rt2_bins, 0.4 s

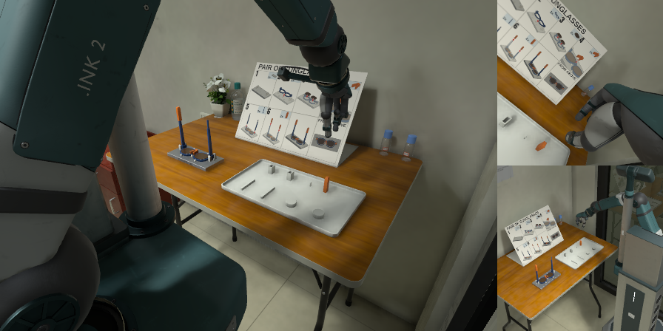R 47 618 184, 0 6 -100, 0 100 6, 13, tips 15 27 124, 15 67 126, 6 44 74. Base. Camera 299 2 433, -56 67 -48, 77 63 -2

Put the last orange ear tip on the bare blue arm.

0 130 129 75 129 127 128 221 128 128 128 128 128 128 128 128 128 128 128 128
